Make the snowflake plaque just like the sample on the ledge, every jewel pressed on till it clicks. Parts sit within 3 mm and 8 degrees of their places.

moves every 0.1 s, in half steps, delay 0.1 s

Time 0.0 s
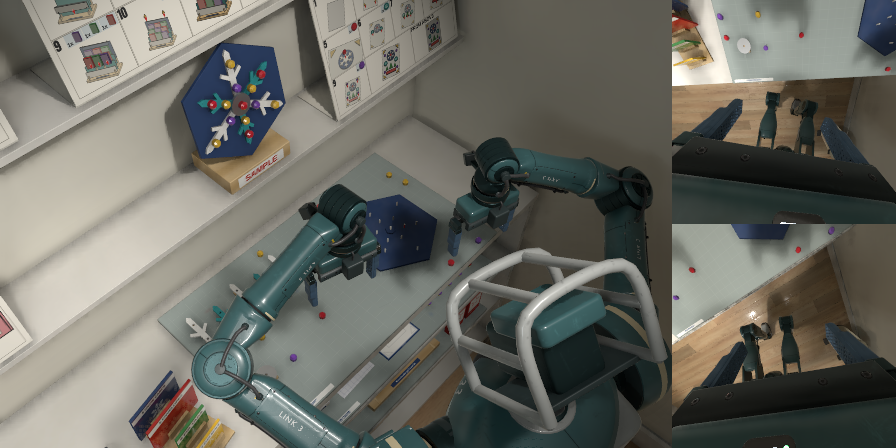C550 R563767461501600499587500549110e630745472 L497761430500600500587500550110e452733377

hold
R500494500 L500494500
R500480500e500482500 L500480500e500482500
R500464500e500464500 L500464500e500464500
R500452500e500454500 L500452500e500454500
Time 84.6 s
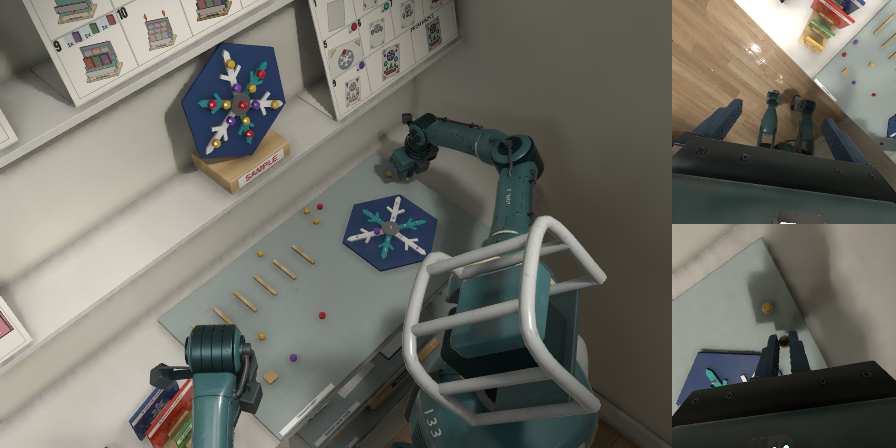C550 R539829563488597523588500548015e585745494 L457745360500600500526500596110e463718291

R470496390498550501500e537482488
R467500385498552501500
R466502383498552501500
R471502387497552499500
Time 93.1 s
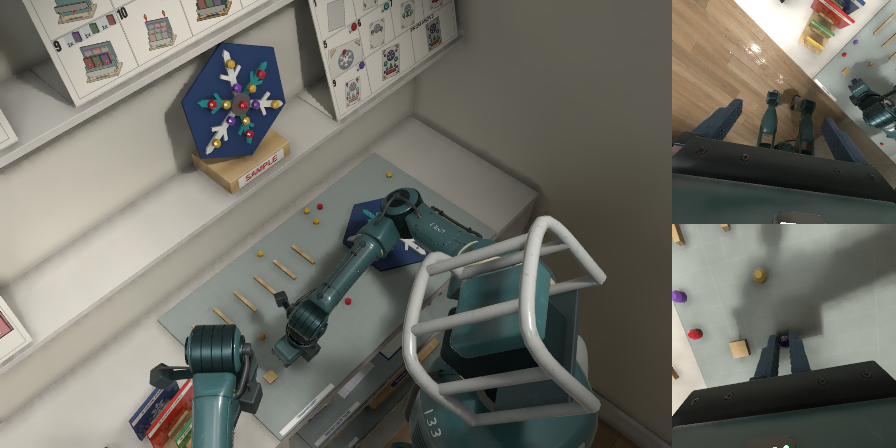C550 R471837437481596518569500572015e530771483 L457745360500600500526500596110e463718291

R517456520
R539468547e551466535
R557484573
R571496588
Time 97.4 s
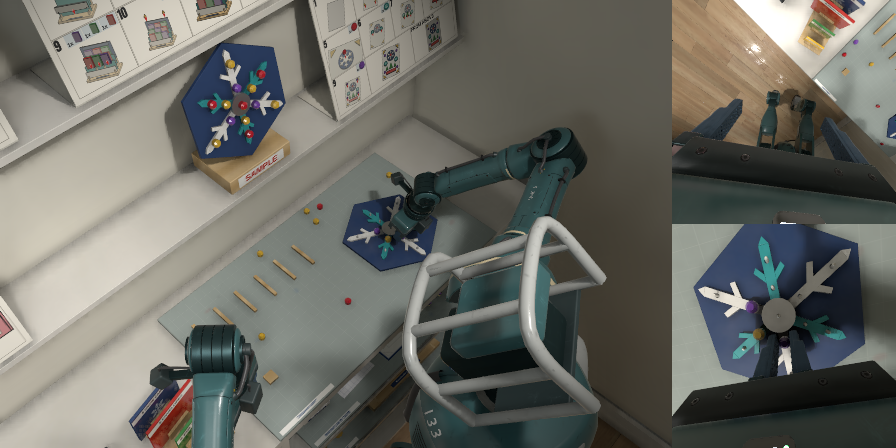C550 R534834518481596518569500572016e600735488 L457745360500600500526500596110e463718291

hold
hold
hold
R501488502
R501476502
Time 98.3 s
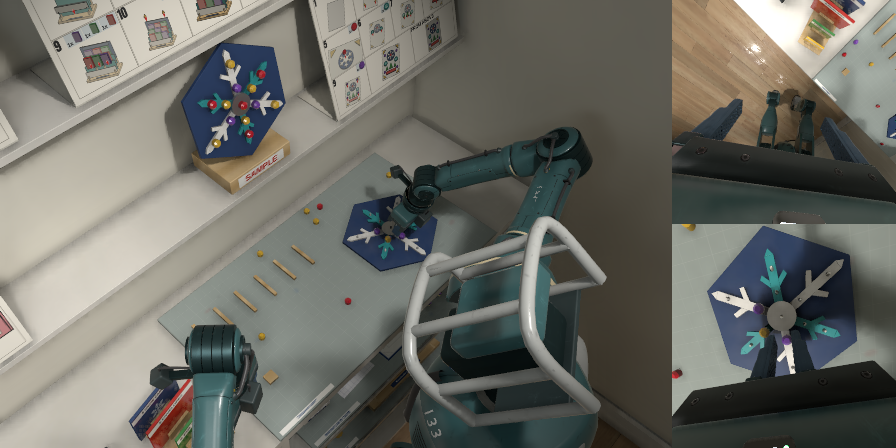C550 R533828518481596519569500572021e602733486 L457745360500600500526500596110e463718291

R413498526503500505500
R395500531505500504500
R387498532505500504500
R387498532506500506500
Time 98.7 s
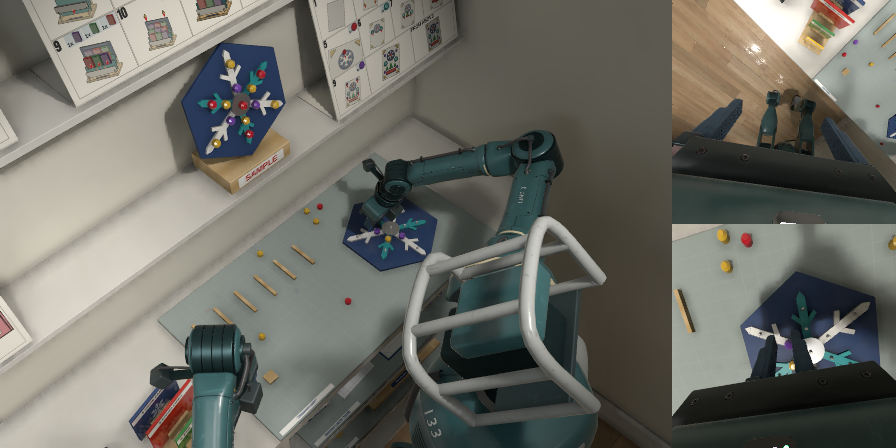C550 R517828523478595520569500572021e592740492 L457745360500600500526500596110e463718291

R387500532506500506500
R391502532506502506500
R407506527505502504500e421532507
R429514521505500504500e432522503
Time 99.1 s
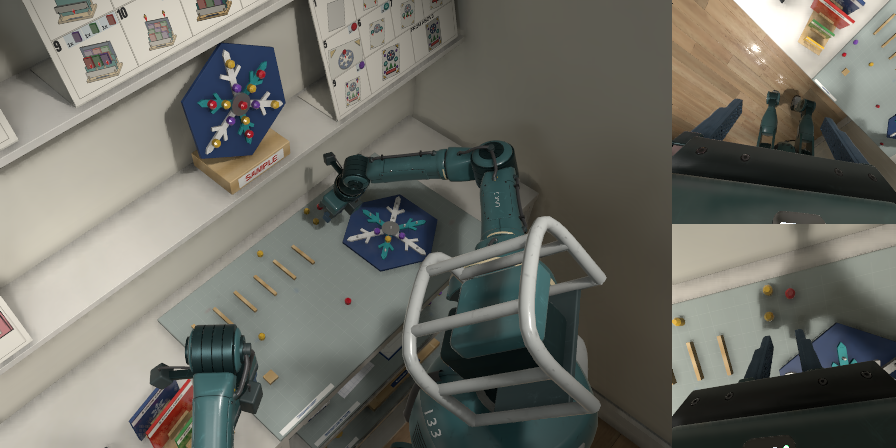C550 R490828530474594524570501572032e574751496 L457745360500600500526500596110e463718291

R455516515
R481516507
R495510503
R498506501
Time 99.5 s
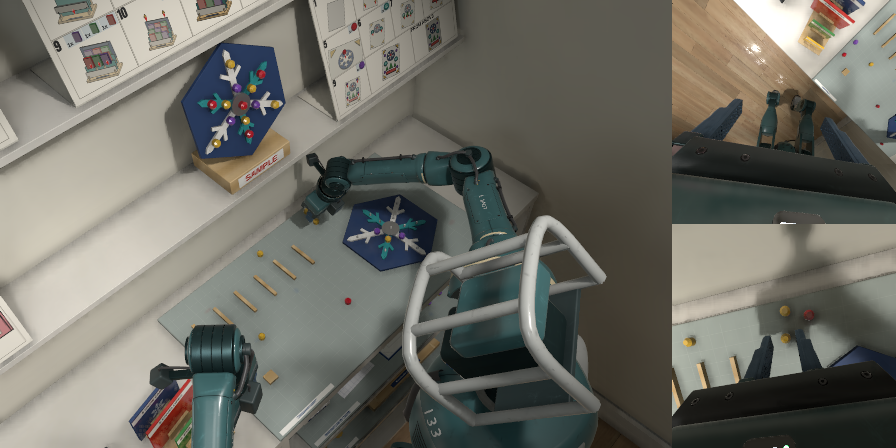C550 R481831532473593525569500572032e564755496 L457745360500600500526500596110e463718291

hold
hold
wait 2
R502508499
R503516501502500499495
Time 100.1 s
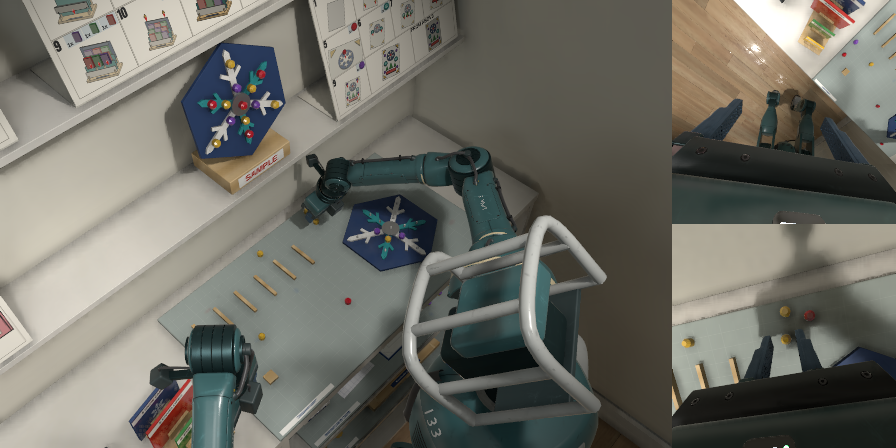C550 R481832532473593526569500572032e563755496 L457745360500600500526500596110e463718291

R501522502
R500524500
R500518500
R500510500
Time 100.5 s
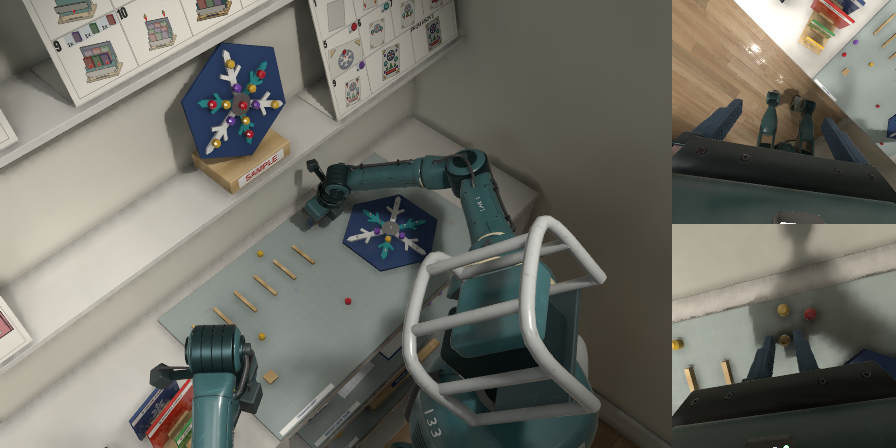C550 R482836532473593526569499572027e562756496 L457745360500600500526500596110e463718291

hold
R499502498
R500502500501500502473
hold
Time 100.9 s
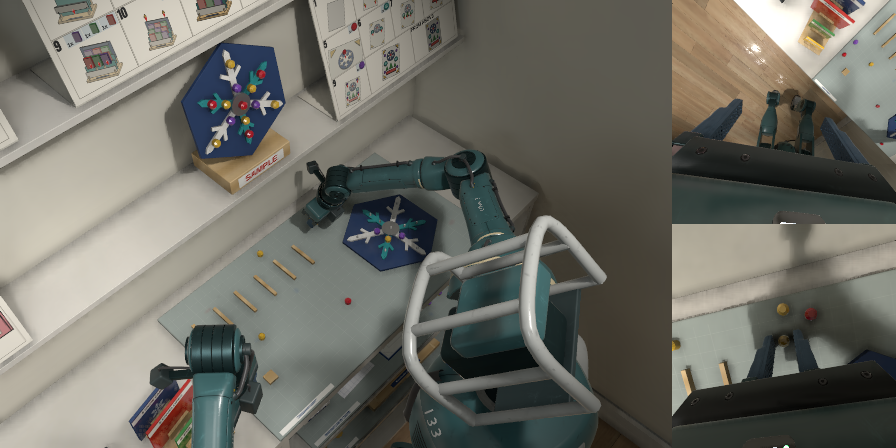C550 R482837532473593526570499572027e562757496 L457745360500600500526500596110e463718291

hold
hold
hold
hold
R500484500
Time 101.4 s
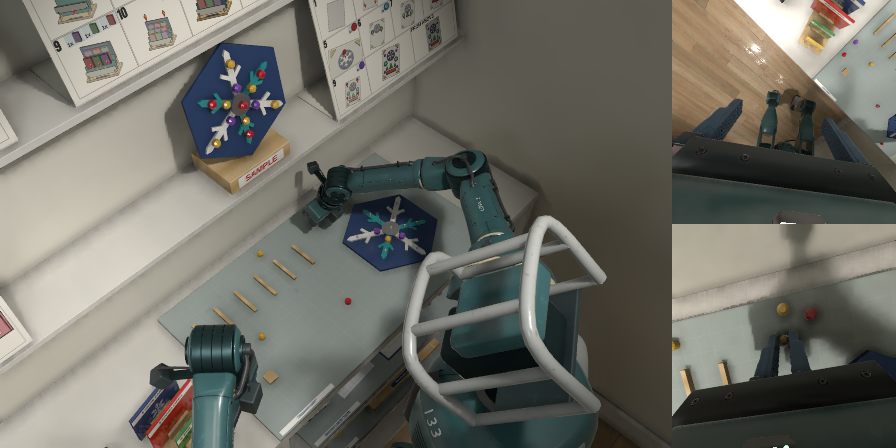C550 R482838532473592527569500572015e562757496 L457745360500600500526500596110e463718291

R502466499
R512454497500496500500
R530456496499490498500
R565468492500476500500
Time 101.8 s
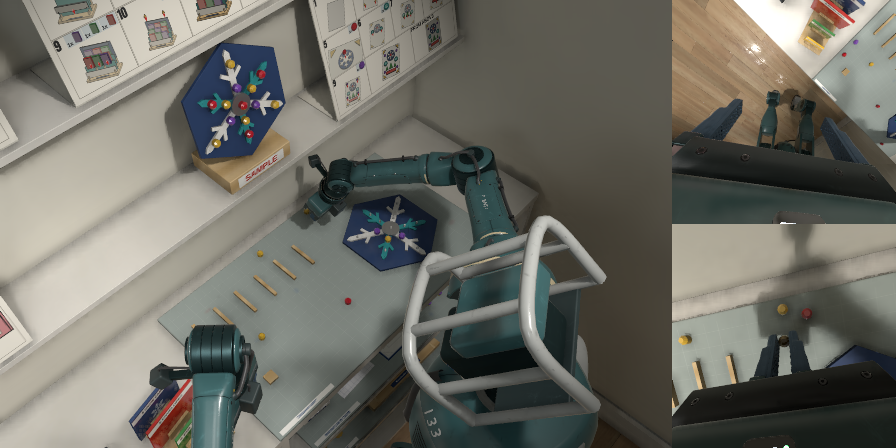C550 R483830532472592526568500573015e565754496 L457745360500600500526500596110e463718291

R600486488498462501500
R623496484498454501500
R627500483500452500500
R627502483500454500500e588450469
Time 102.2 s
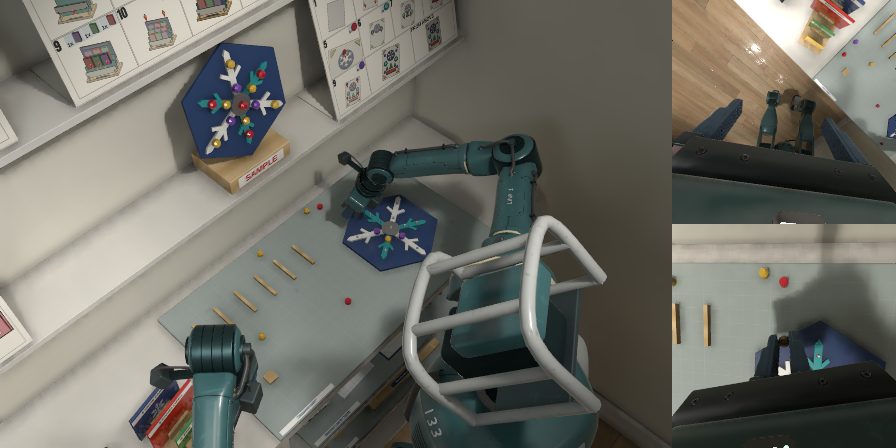C550 R505827530466592517545500589015e584745495 L457745360500600500526500596110e463718291

R623504484499456498500e579462465
R606502487500460500500
R589504490500466500500
R560506492499476498500
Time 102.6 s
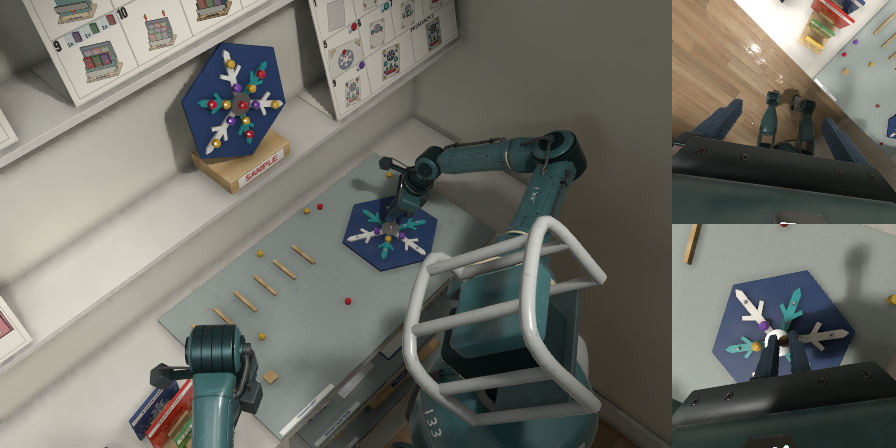C550 R529827527462592506516500599015e601736488 L457745360500600500526500596110e463718291

R536508495499486498500
R517510497
R507510500500498500500
R503508501
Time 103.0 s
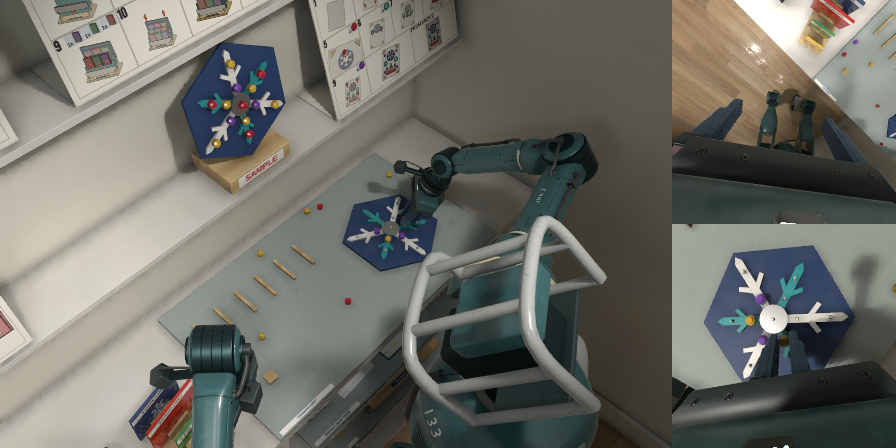C550 R536829526462593502507500600015e605735485 L457745360500600500526500596110e463718291

hold
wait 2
R498502501
R497506499
R497510499
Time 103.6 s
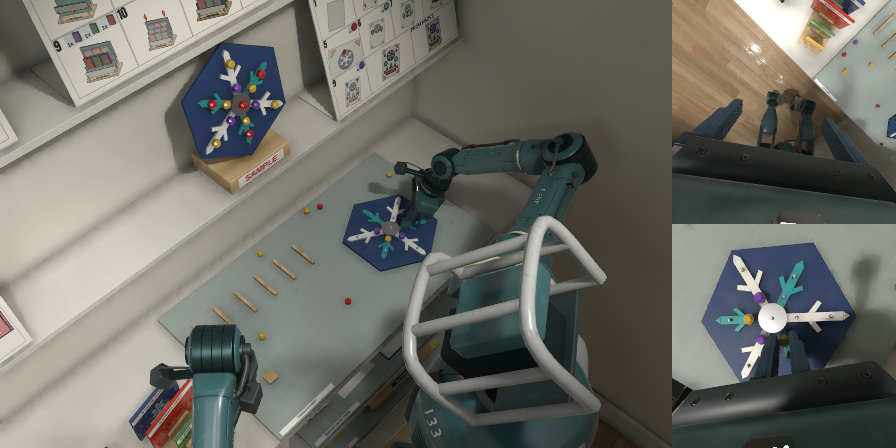C550 R537830526462593502507501600015e605736485 L457745360500600500526500596110e463718291

R498510501
R500510500
R500510500
R500510500
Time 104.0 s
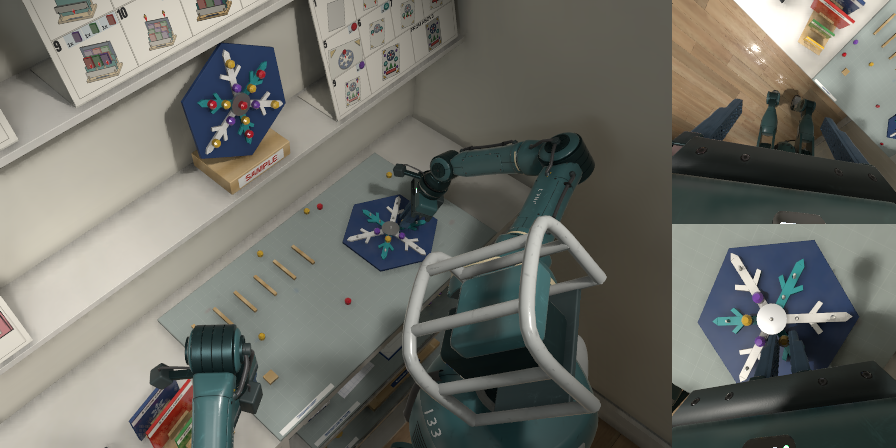C550 R536831526462593502507501600015e604736486 L457745360500600500526500596110e463718291

R500508500
R500510500
R500510500
hold
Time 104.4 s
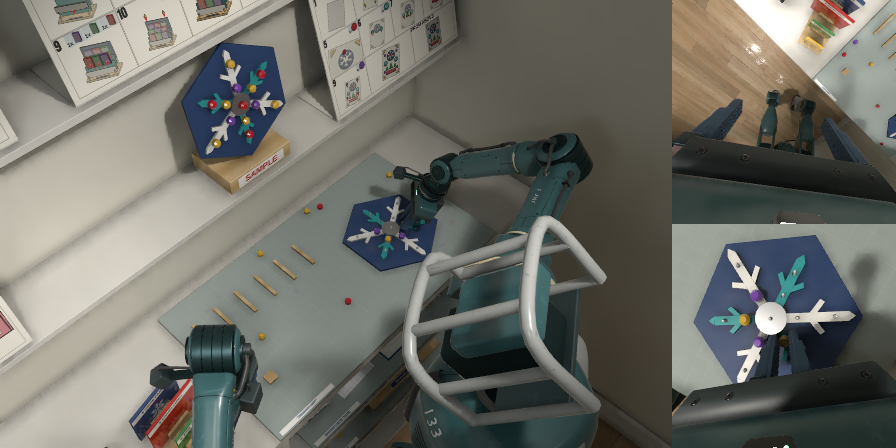C550 R536834526462593502507501600015e603737487 L457745360500600500526500596110e463718291

R500502500
R500500500
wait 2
R498500501502500499514
R498500501502500499506
R500500500
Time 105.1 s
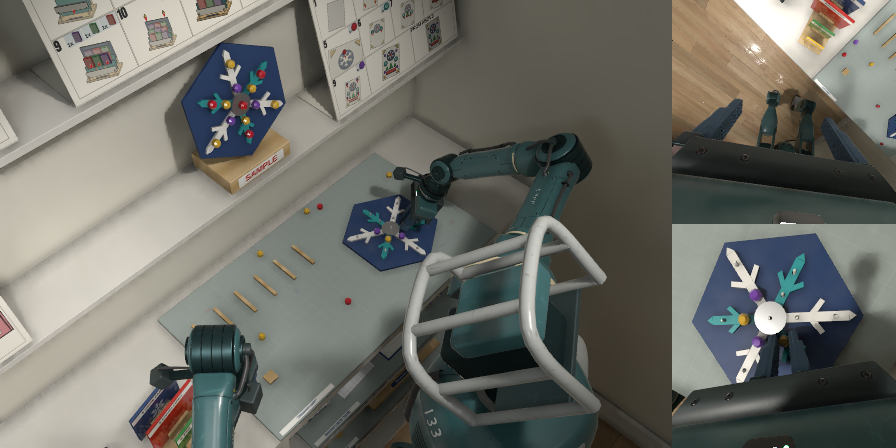C550 R536834526462593502507501600015e603737487 L457745360500600500526500596110e463718291

hold
hold
hold
R500490500
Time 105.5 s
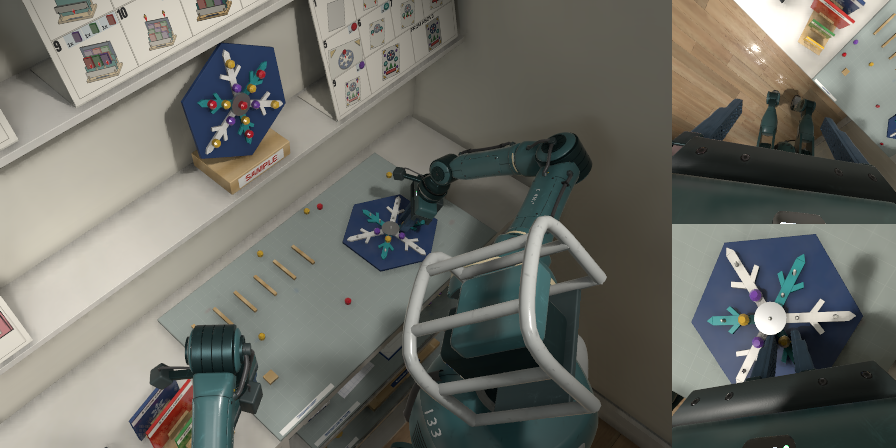C550 R536834526463593503507500600021e603737487 L457745360500600500526500596110e463718291

R500478500
R499472498
R494474494500498500500
R474482476500494500500
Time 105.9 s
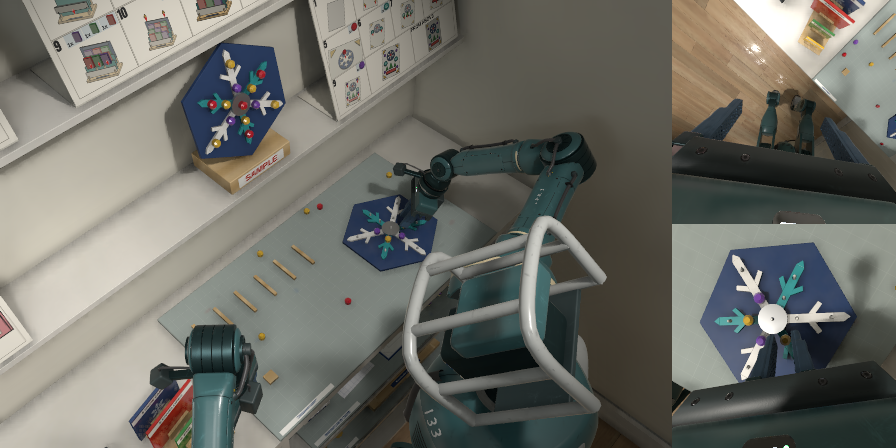C550 R536830526463593503507500600021e605736486 L457745360500600500526500596110e463718291

R453492456499492498511
R428498433499488498500
R411500420499486498500
R405500414501484497500
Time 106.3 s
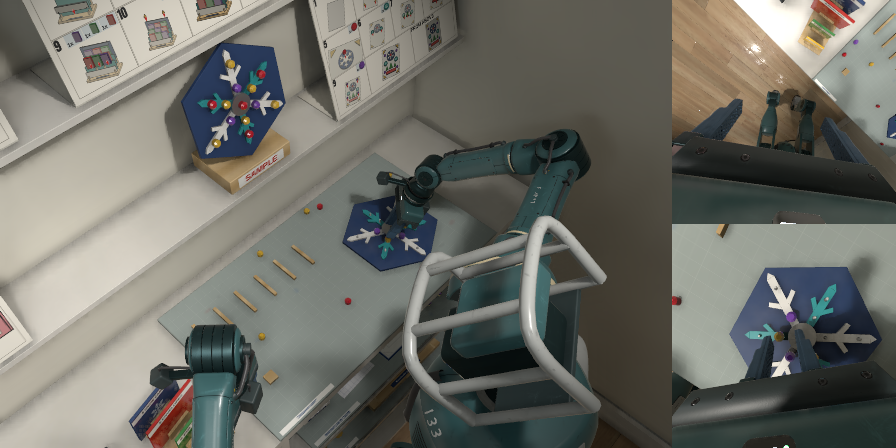C550 R527828517463593500501500600031e602735487 L457745360500600500526500596110e463718291

R404500412500484496500
R404500412500484496500
R403500411501484497500
R406500411501484497500
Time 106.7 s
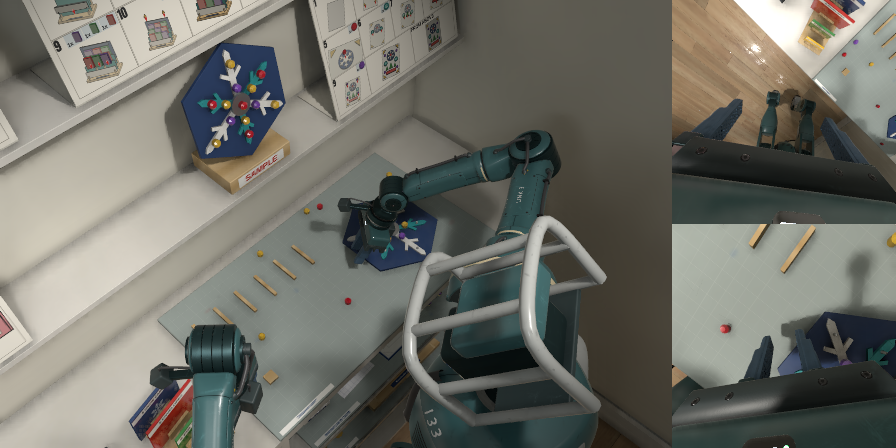C550 R504828496466594496488500599032e591740492 L457745360500600500526500596110e463718291

R406498411501486497500
R405498414501486497500
R404498412501484497500e397542507
R404500412501484497500e392540498
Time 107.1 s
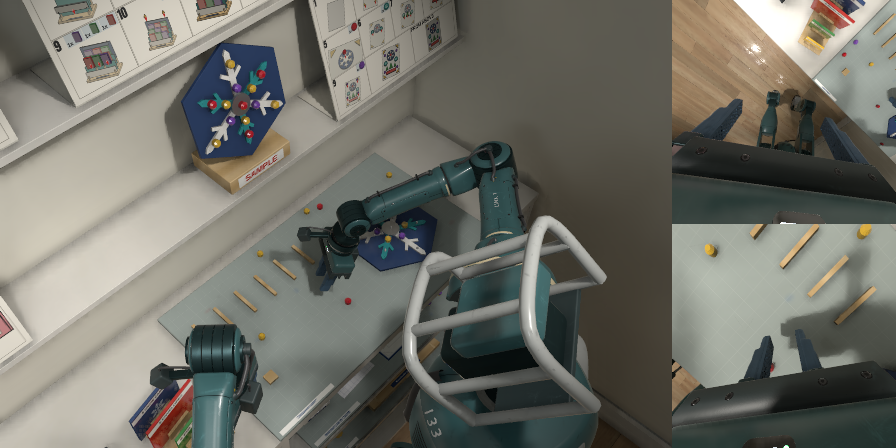C550 R484828477469595493477500597032e574751496 L457745360500600500526500596110e463718291

R405498414501484497500e389538489
R407502413501484497500
R405500414501484497500
R406498411501484497500
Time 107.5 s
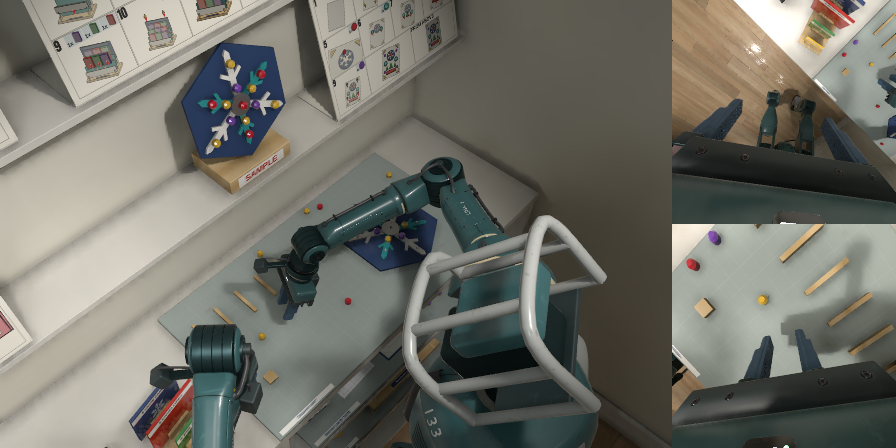C550 R464828458473596490465500594032e549760494 L457745360500600500526500596110e463718291

R406498411501484497500
R408500415502484499500e391512441
R409500416502486499500
R423506429502488499500
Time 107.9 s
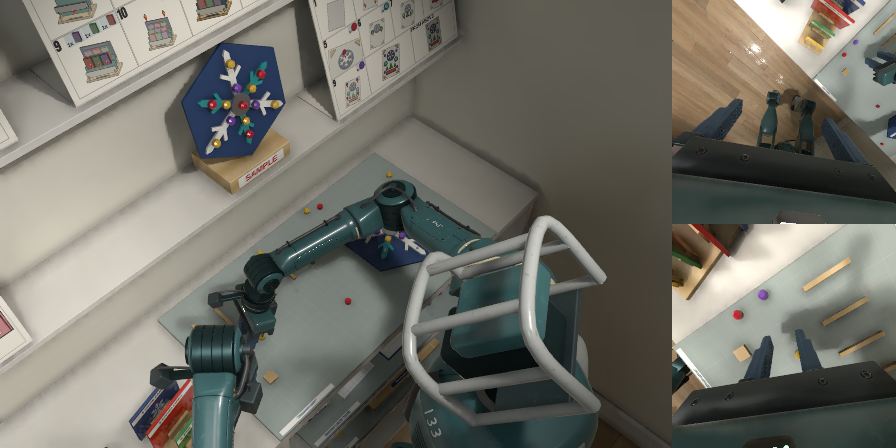C550 R446828441476596488455500589032e525765483 L457745360500600500526500596110e463718291

R442514444502490499500
R465518467500494500500
R482516485
R495512496
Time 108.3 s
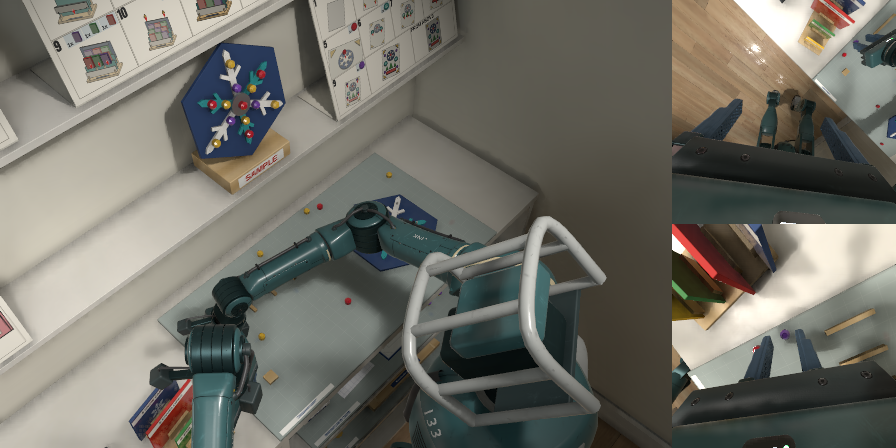C550 R433831428478597487449500586032e511767471 L457745360500600500526500596110e463718291

R500506500
hold
hold
hold
R500508500
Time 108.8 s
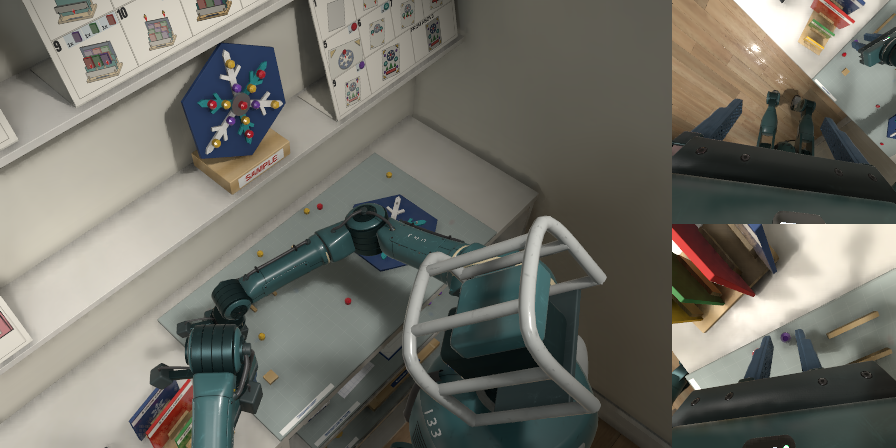C550 R432832428478597487449500586032e511767470 L457745360500600500526500596110e463718291

R498518501502498499495
R498524501
R500524500500500500500
R500520500
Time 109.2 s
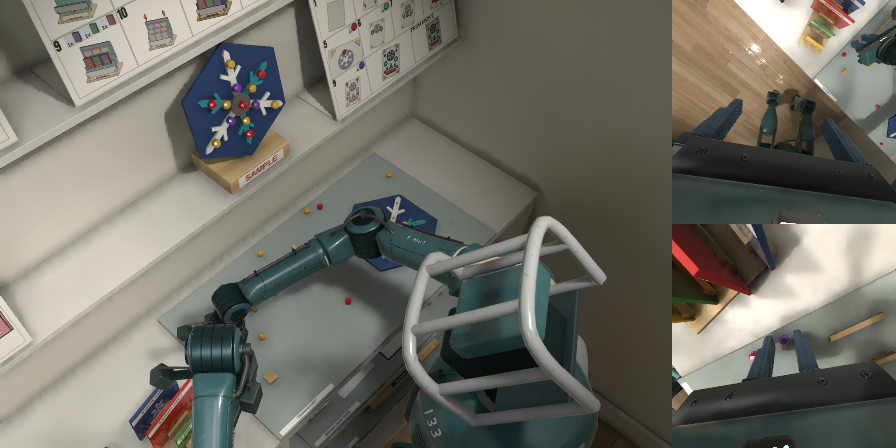C550 R432836428478597487448500586027e510769469 L457745360500600500526500596110e463718291

R500512500
R500506500
hold
hold
R500500500500500500473
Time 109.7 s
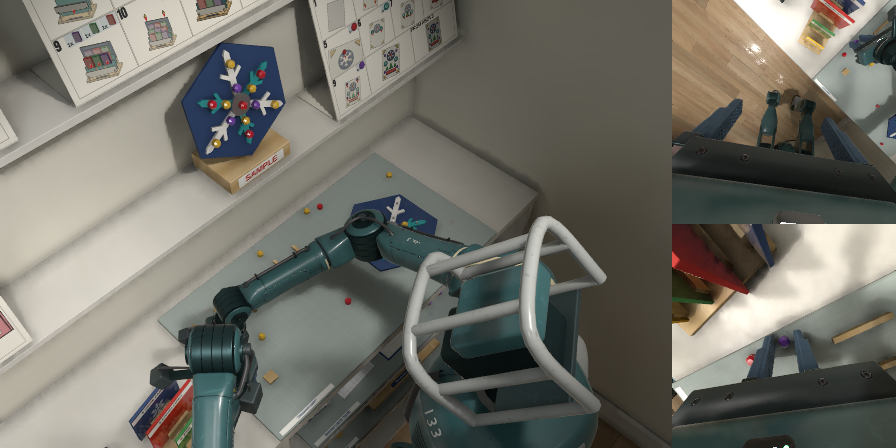C550 R432838428478597487448500586027e511770468 L457745360500600500526500596110e463718291

hold
hold
hold
hold
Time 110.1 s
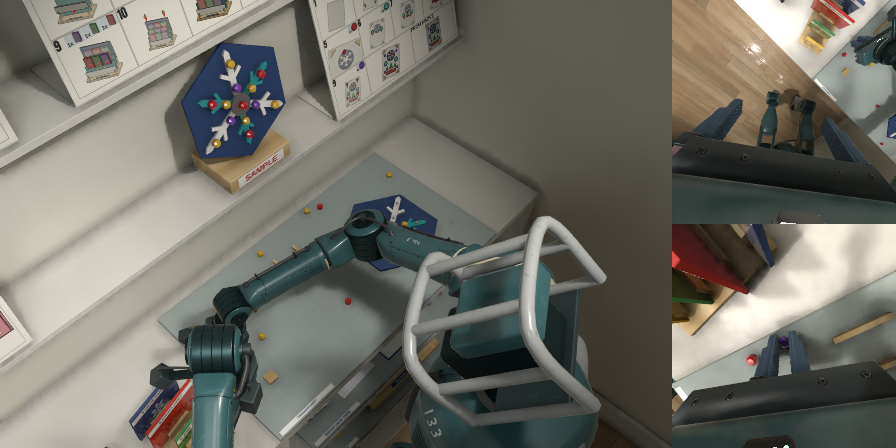C550 R432838428478597487448500586014e511770468 L457745360500600500526500596110e463718291

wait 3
R500484500
R501468502
R508454509500504500500
R520454518500512500500e517472529
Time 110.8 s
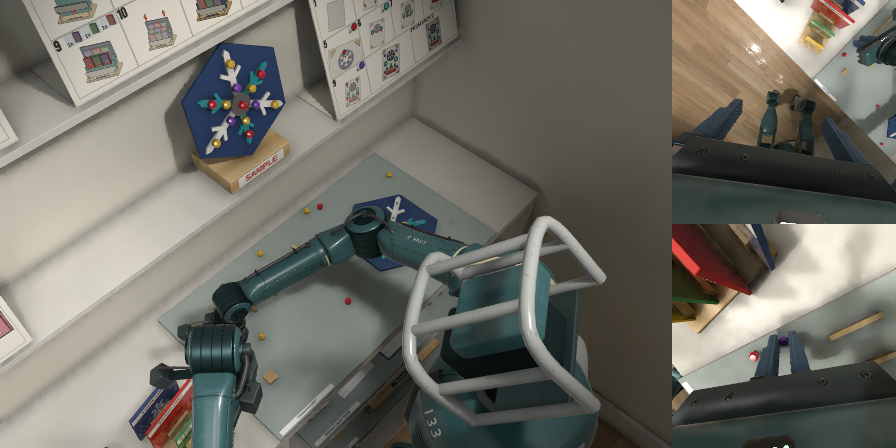C550 R433834428478597487449500586014e511769469 L457745360500600500526500596110e463718291

R542466545500526500500
R566484568499538498500
R579496583499544498500
R583500586500548500500
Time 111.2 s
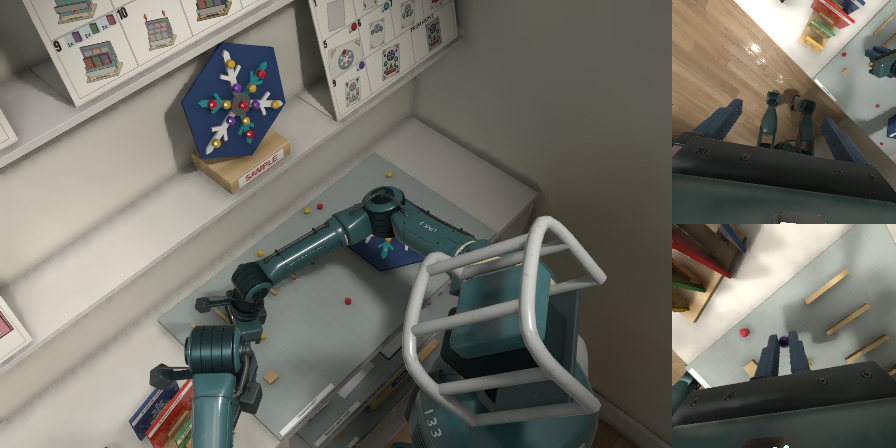C550 R441827437476597491464500593014e519765479 L457745360500600500526500596110e463718291

R584502588500548500500
R584500588499548498500
R584502588499548498500
R584502588500550500500e590472531
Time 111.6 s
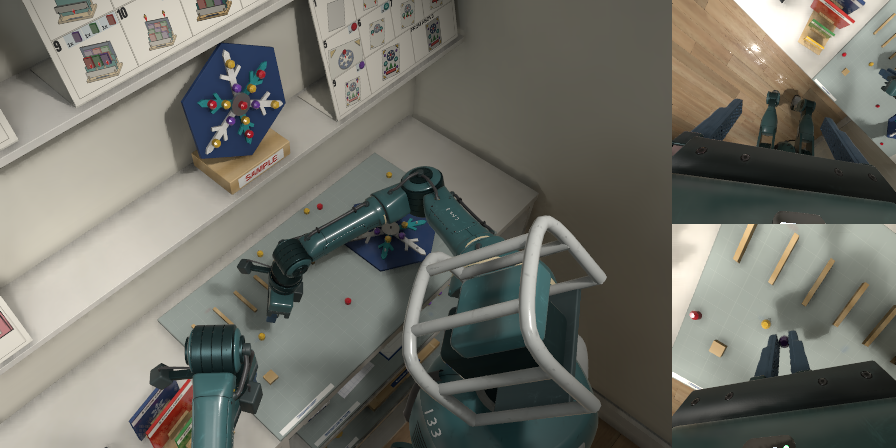C550 R461827459474597501504500600014e539763490 L457745360500600500526500596110e463718291

R582500589500550500500
R582500589500548500500
R585502589499548498500
R584502588499548498500
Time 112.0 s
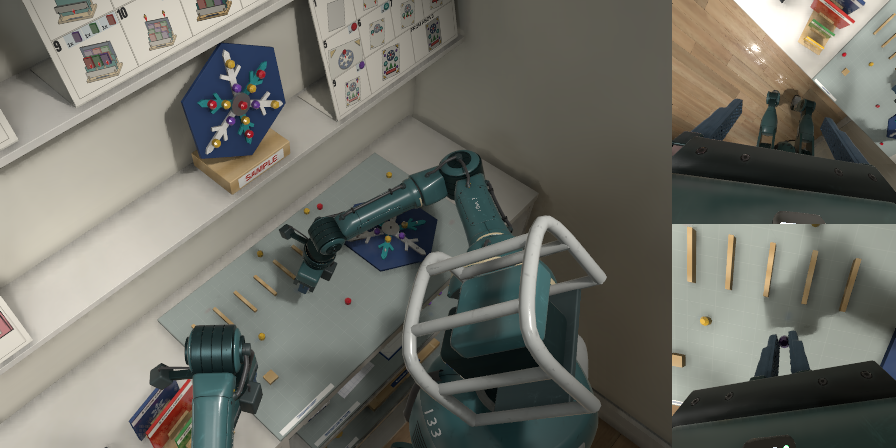C550 R479827478476597510540500592014e559757496 L457745360500600500526500596110e463718291

R583500586500548500500
R585500589500550500500
R585500589500550500500
R585500589500548500500
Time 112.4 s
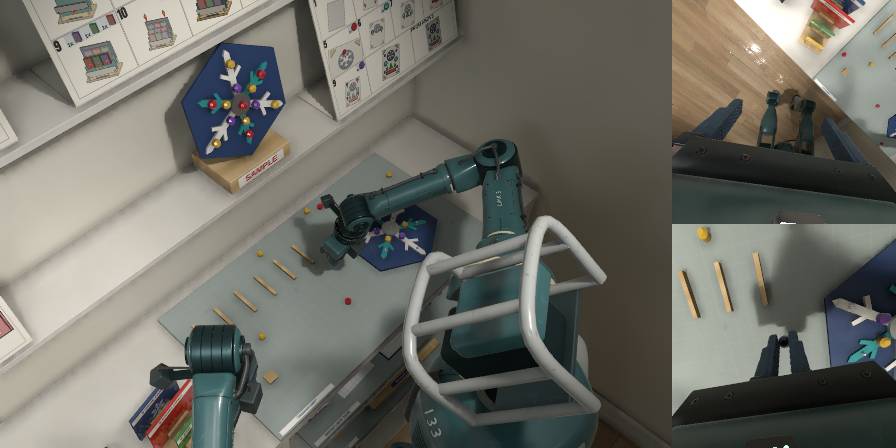C550 R497827497482597518570500571014e576750496 L457745360500600500526500596110e463718291

R584502588500548500500
R583502586500548500500
R582500584500548500500
R579500583500546500500
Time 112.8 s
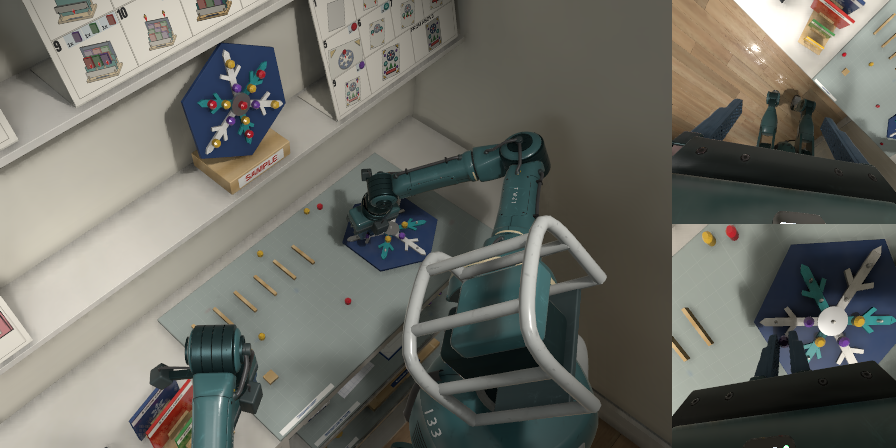C550 R515828516489597523591500542014e587743494 L457745360500600500526500596110e463718291

R569500573500540500500e525492492
R556502560499532498500
R538504540500522500500
R526508524502514499500
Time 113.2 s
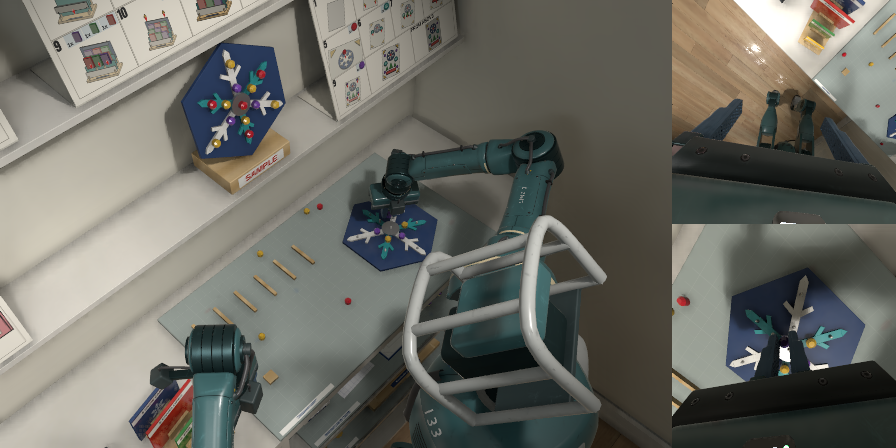C550 R528828531496597525599500515014e592740492 L457745360500600500526500596110e463718291

R512508512
R503508505500502500500
R500506500
hold
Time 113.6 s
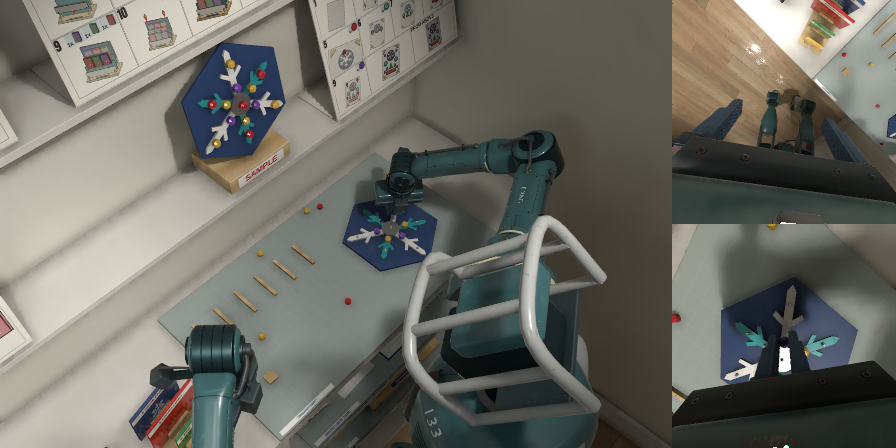C550 R531830533497597525599500511014e592740492 L457745360500600500526500596110e463718291

hold
R500500500
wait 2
R500502500
R498508501
R499510503
R501510502
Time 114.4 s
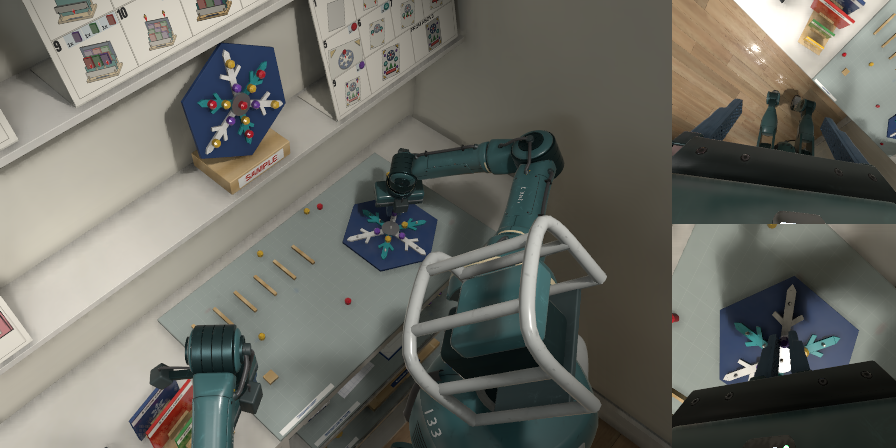C550 R530830533497597525599500511014e592740492 L457745360500600500526500596110e463718291

R500510500
R500512500
R500512500
R500510500
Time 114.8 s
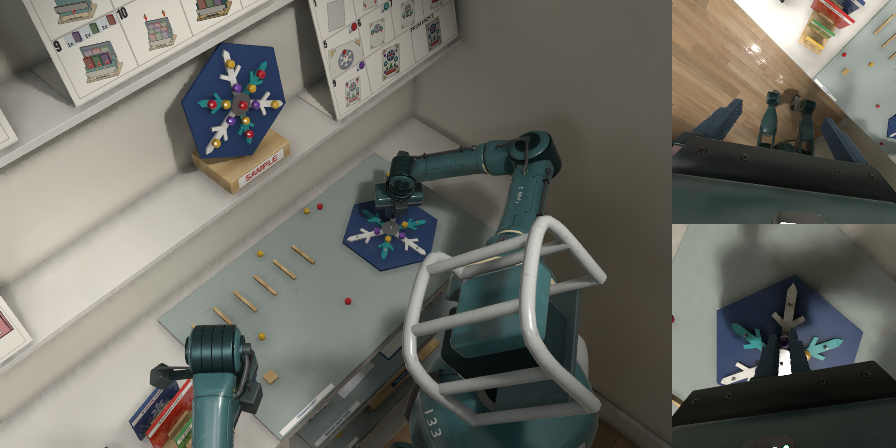C550 R530832533497597525599500511014e591741492 L457745360500600500526500596110e463718291

R500510500
R500510500
hold
R500502500
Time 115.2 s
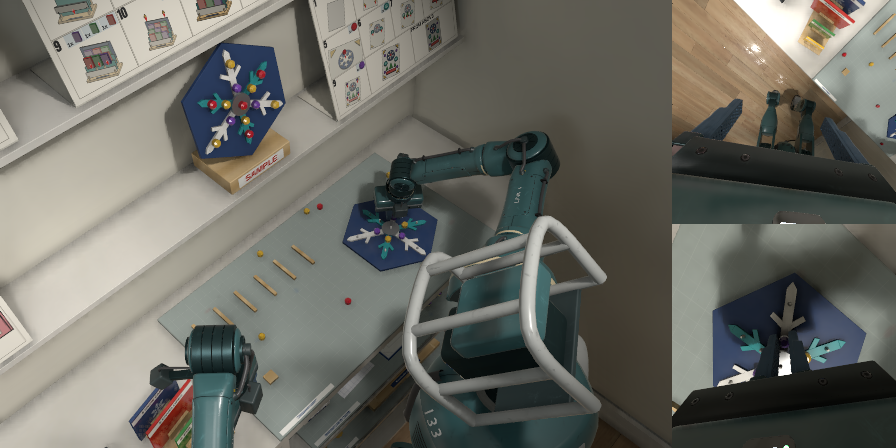C550 R531834533497597526599500511014e590741493 L457745360500600500526500596110e463718291

R500500500
hold
hold
R498500501500500500514
R498500501500500500507
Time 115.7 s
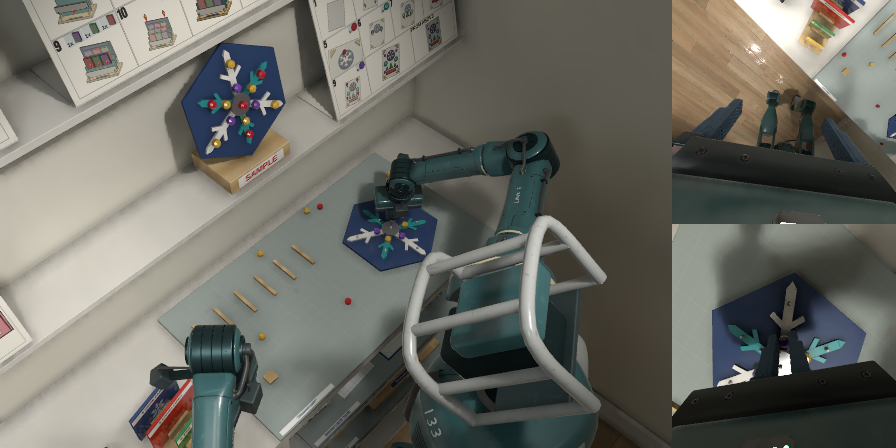C550 R531834533497597525599500511014e590741493 L457745360500600500526500596110e463718291

hold
hold
hold
hold
R502488499
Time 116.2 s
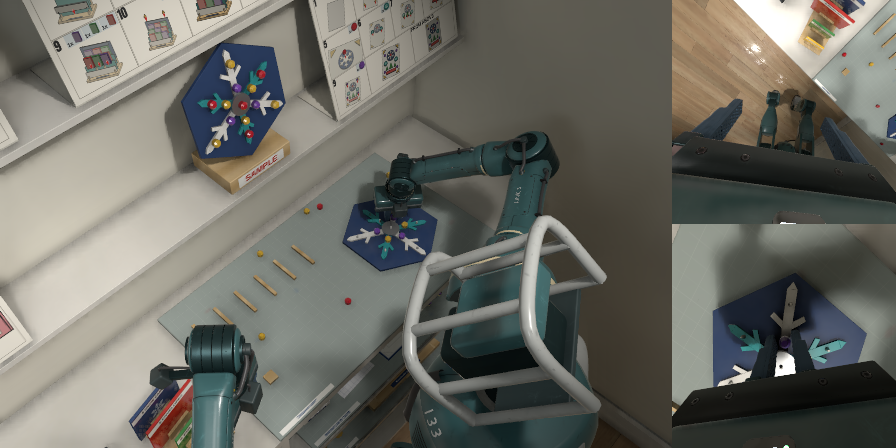C550 R530834533497597525599500511021e590742493 L457745360500600500526500596110e463718291

R502476499
R501468502
R500470507500498500500
R498480529503490501500
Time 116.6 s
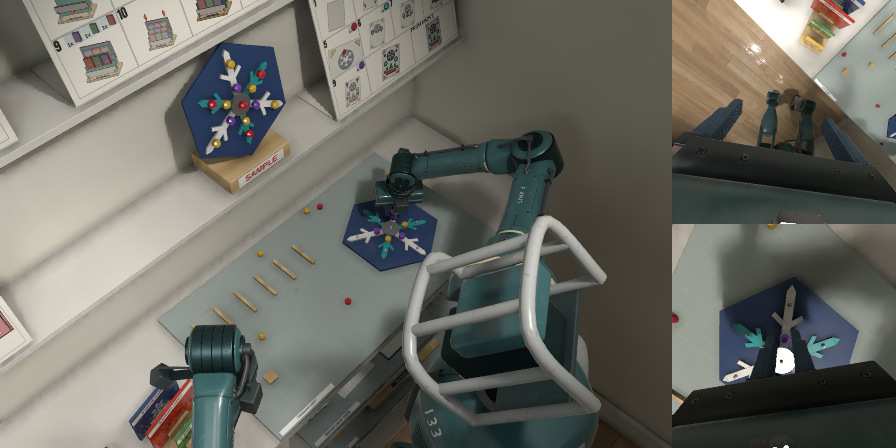C550 R531829533497597525599500511021e592740492 L457745360500600500526500596110e463718291

R498492557504482500511
R499500584507474500500
R498500603511468503500
R498500608511466503500
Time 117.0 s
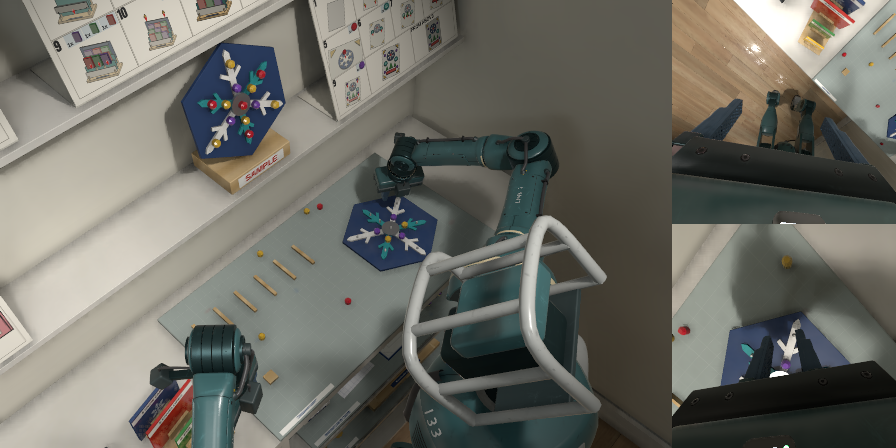C550 R530828547492596528597500526032e590741493 L457745360500600500526500596110e463718291

R497502606509466504500
R498508592509472504500
R499514573509478504500
R500518544505486501500
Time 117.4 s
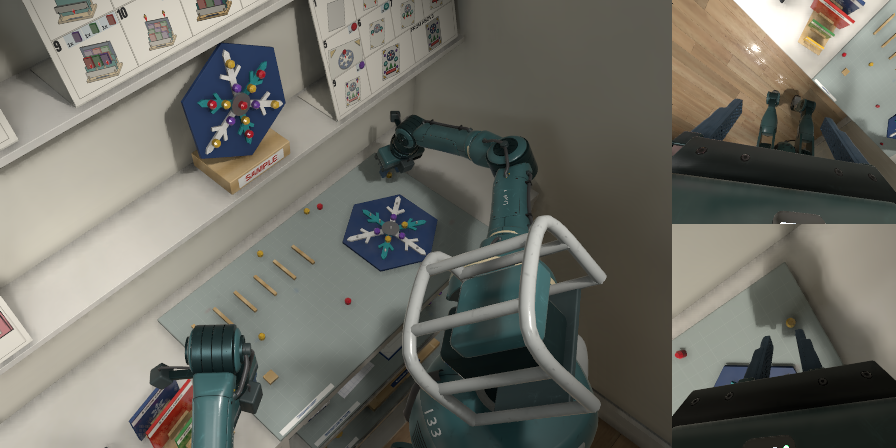C550 R529828566484594531589501545032e582747495 L457745360500600500526500596110e463718291

R499516522503492501500
R500512507
hold
R500502500
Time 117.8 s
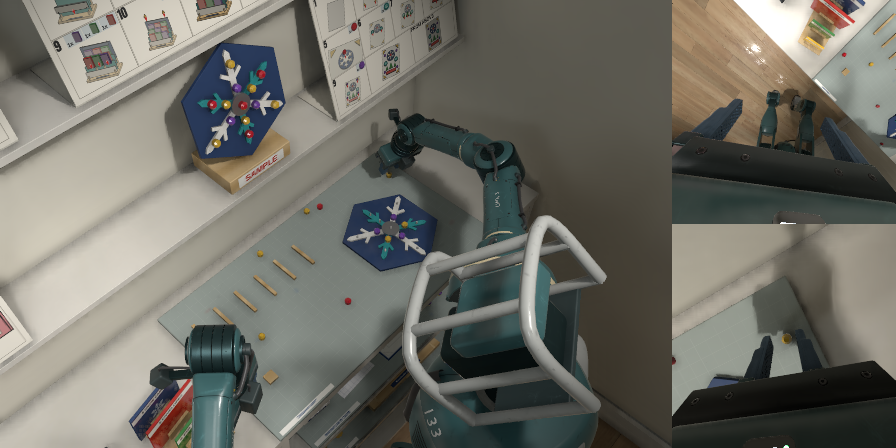C550 R529832572480593532586500552032e576751496 L457745360500600500526500596110e463718291

hold
hold
R501508502
R501514502500502500494
R501520502
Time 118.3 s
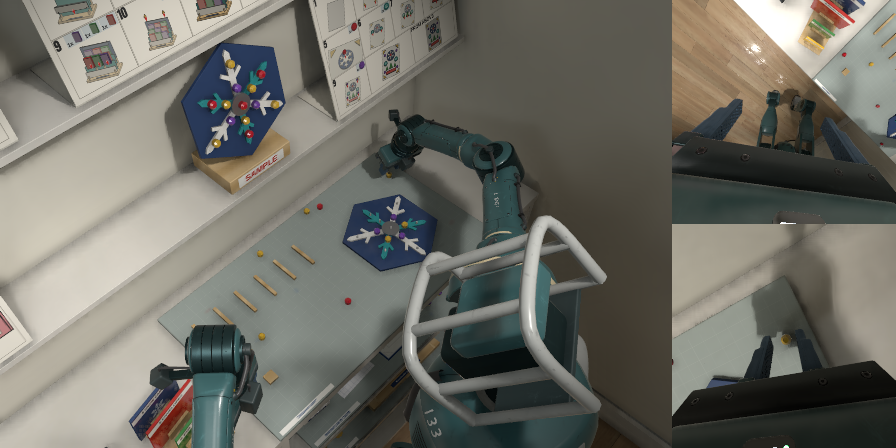C550 R530833572481593532586500552032e576751496 L457745360500600500526500596110e463718291

R500522500
R502518499
R500512500
hold
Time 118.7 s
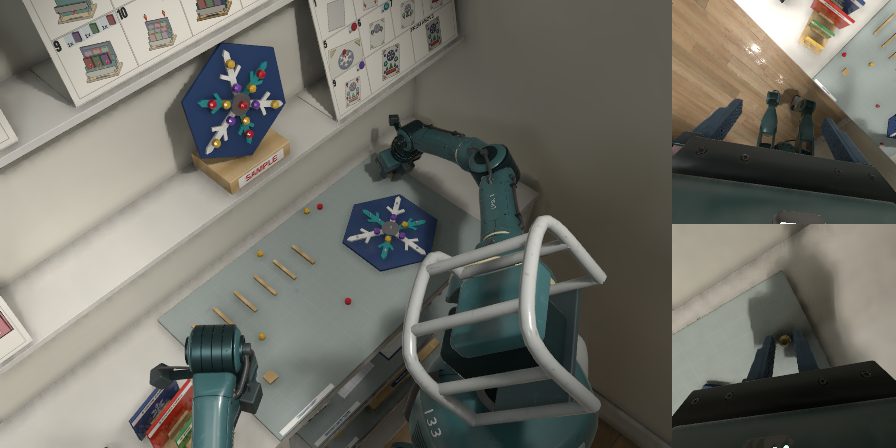C550 R530837572481593532586500551026e574753496 L457745360500600500526500596110e463718291

hold
hold
R502500499500500500474
hold
R500500500
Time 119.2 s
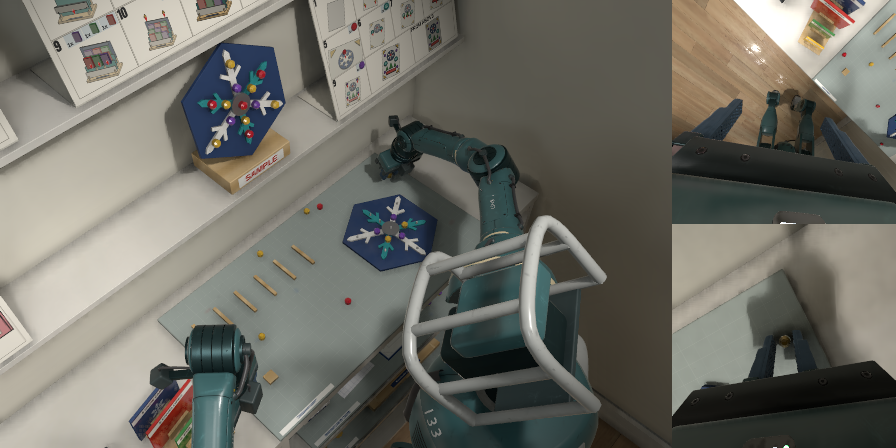C550 R530837572481593532586500551020e574753496 L457745360500600500526500596110e463718291

hold
hold
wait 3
R500484500
R501468497
